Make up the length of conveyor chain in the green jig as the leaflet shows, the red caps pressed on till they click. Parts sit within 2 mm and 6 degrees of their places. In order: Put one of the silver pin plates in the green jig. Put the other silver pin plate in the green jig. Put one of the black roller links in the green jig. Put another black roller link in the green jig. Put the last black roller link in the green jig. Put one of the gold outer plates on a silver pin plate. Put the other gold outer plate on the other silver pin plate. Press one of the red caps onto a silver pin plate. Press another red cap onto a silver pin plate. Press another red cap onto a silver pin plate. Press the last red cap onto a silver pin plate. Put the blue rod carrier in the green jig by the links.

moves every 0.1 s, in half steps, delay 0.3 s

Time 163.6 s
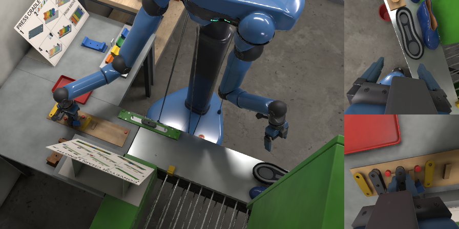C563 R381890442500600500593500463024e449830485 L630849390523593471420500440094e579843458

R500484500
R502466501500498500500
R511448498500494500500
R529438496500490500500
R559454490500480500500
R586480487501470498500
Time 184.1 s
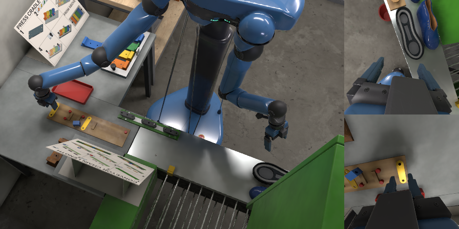C563 R355880452500600500407500538034e428813484 L630849390523593471420500440094e579843458

R502534501
R502522501
R500510500
hold
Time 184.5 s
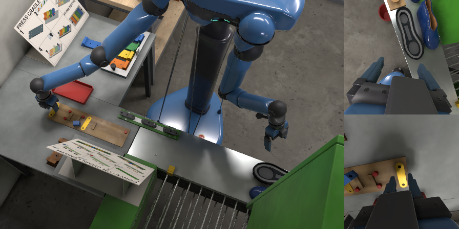C563 R355887452500600500407500538034e426812483 L630849390523593471420500440094e579843458

hold
R500500500500500500466
hold
hold
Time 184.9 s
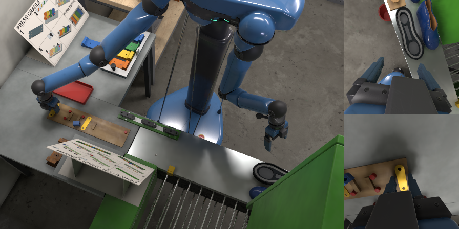C563 R355890452500600500407500538034e426811483 L630849390523593471420500440094e579843458

hold
hold
hold
hold
